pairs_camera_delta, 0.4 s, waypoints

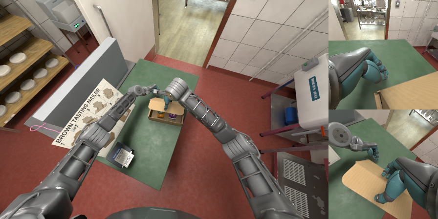R 12 -33 660, -18 65 73, 12 -73 68, 60, tips 15 9 124, 21 84 125, 4 84 125, -12 85 122. L -37 -120 871, 56 46 68, -25 89 -39, 0, tips 15 -41 124, 21 -51 126, 5 -50 125, -13 -51 122. Base. Head 5 66. Camera 1663, 0 -41 -91

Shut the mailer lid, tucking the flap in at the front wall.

R: position x=-5 y=+43 z=+19 rotation rx=+15.7 ry=+3.3 rz=+1.2 grip=+1 thumb thumb_x=+0 thumb_y=+0 thumb_z=+0 index index_x=+0 index_y=+1 index_z=+0 middle middle_x=+1 middle_y=+0 middle_z=+0 | L: position x=+63 y=+20 z=-8 rotation rx=-0.9 ry=+4.0 rz=-1.8 thumb thumb_x=+1 thumb_y=-4 thumb_z=-1 index index_x=+0 index_y=+3 index_z=-1 middle middle_x=+0 middle_y=+1 middle_z=+0 ring ring_x=+0 ring_y=-1 ring_z=+0 | base forward=+0 left=+0 turn_left=+0.0
